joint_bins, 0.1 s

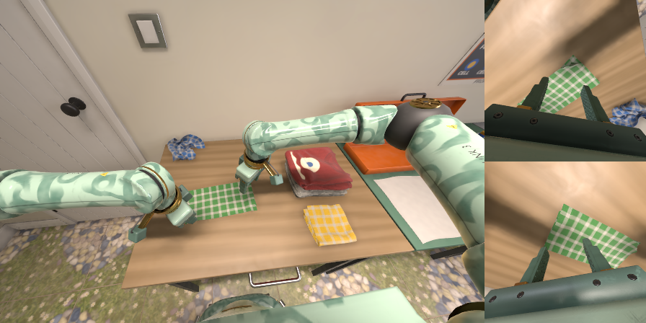R joints 95 28 -103 104 105 -84 -120, 460 -78 890, 6 9 -99, -67 74 3, 59. L joints 85 41 -97 131 90 -98 71, 384 125 894, 22 -6 -97, 78 61 14, 57. Torso joints 313. Base. Head -8 48. Camera 154 -11 1347, 66 -9 -74, -14 -99 0

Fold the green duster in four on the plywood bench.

128 122 128 117 133 127 132 144 129 123 128 124 131 127 142 132 128 128 128 128 128 128
